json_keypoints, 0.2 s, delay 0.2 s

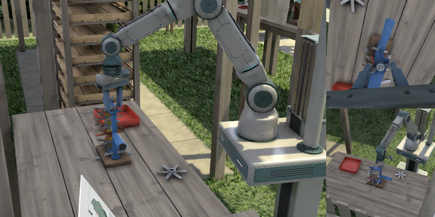R 591 -80 236, 1 0 -100, 85 53 0, 42. Camera 668 1321 791, -17 -91 -38, -98 18 1
{"arm": {"points": [590.3, -79.5, 356.2, 564.6, -96.6, 236.1, 617.4, -63.3, 236.3]}}

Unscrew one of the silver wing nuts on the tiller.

{"arm": {"points": [588.3, -77.9, 357.1, 557.1, -99.4, 237.0, 620.9, -57.2, 237.2]}}
